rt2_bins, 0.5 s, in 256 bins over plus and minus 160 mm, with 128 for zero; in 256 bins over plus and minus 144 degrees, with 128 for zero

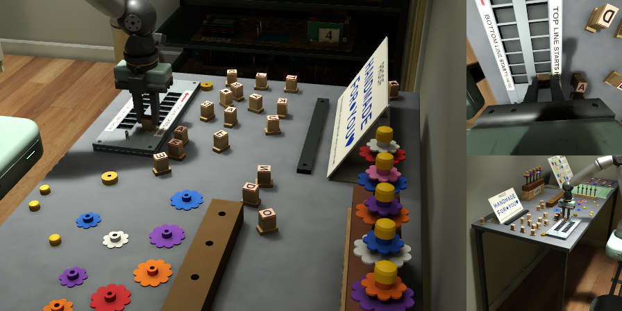R 455 113 47, 0 0 -100, 100 0 0, 23. Base. Camera 925 -948 668, -22 82 -53, 97 24 -3

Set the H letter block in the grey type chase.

0 128 128 127 128 128 128 169 128 128 128
